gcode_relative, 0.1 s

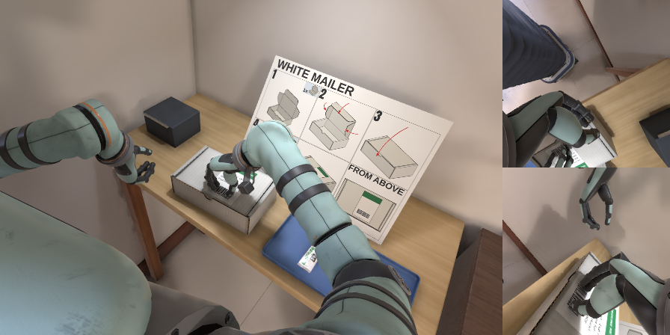R 451 14 855, 0 0 -100, 13 99 0, 26, tips 13 20 104, 18 59 105, 4 58 105. L 405 168 915, 90 6 -43, 42 11 90, 13, tips 13 -26 104, 18 -52 105, 3 -52 105. Base. Camera 38 -202 1384, 67 24 -70, 40 -91 7

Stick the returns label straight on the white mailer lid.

T1 G91 G1 X-0.2 Y-0.8 Z7.8 A0.0 B0.0 C0.0 S25.7
T2 G91 G1 X0.6 Y0.0 Z-0.3
